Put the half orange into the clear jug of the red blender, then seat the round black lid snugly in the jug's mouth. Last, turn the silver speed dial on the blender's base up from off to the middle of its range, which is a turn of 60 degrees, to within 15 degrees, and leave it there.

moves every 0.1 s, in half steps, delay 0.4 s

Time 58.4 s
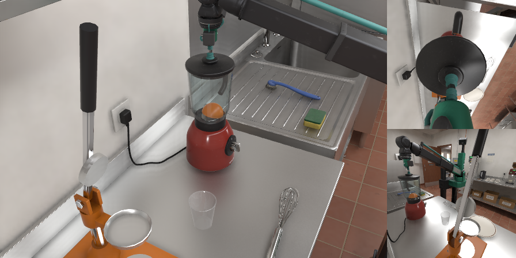C535 R512614501499600500599501486040e535574493

R582510454520506531500
R571522458523508530500
R565534464524510526500
R554546469526512523500
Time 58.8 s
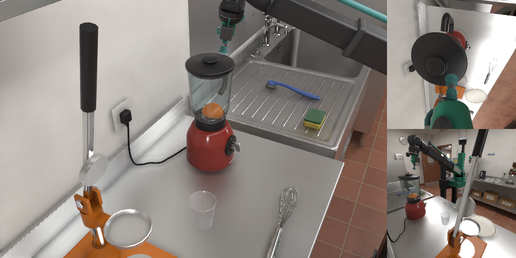C535 R524608495482598509597519486040e551569485

R543556476528512521500
R530560482531512520500
R524564488531514520500
R517562489532512518500
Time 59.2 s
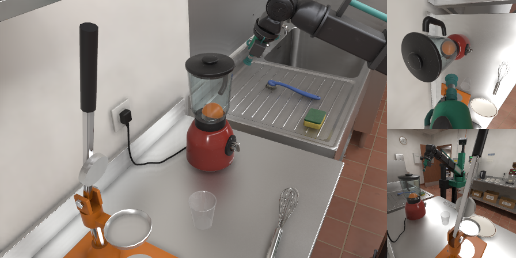C535 R539614486463589527590541485040e577578468

R514562492532510516500
R508562495534506517500
R506558496535504515500
R505558498535500515500
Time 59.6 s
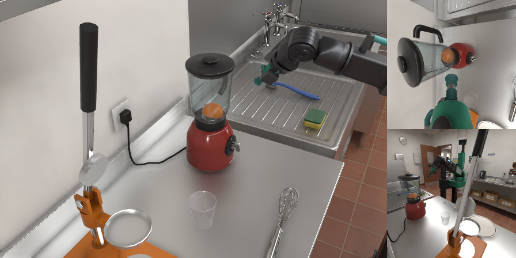C535 R545627482455574550581558488040e590596455

R505558498535498515500
R508558496536494513500
R505558498534490513500
R505558498533486510500
